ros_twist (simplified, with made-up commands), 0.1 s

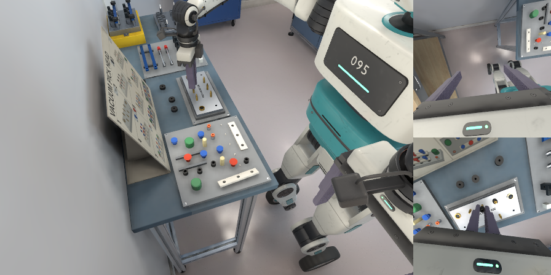R 422 -400 61, 0 0 -100, -50 -87 0, 14. L 339 275 249, 0 0 -100, 0 -100 0, 128. Base. Camera 568 323 653, -16 -60 -78, -95 30 -4

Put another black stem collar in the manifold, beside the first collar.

right_twist: {linear: {x: -0.001, y: 0.005, z: -0.031}, angular: {x: 0.00, y: 0.00, z: 0.00}}
right_gripper: {position: 0.009}
left_twist: {linear: {x: 0.000, y: 0.000, z: 0.000}, angular: {x: 0.00, y: 0.00, z: 0.00}}
left_gripper: {position: 0.128}
cmd_vel: {linear: {x: 0.000, y: 0.000}, angular: {z: 0.00}}
